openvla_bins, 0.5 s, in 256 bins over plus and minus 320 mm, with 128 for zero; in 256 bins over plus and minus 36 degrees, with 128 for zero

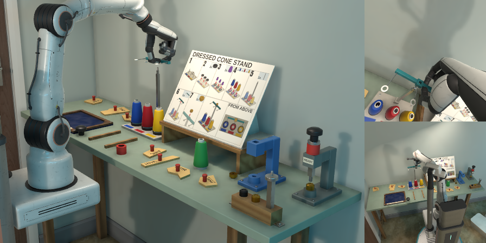R -83 -235 2125, 4 95 31, 84 -20 51, 0, tips 25 52 154, 27 79 156, 9 64 89, -14 61 79, -31 59 72. Base. Camera 1490, 0 -96 -30

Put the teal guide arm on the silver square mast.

129 132 129 131 123 127 0 128 128 128 128 128 128 128 128 128 128 128 128 128 128 128 128 128 128
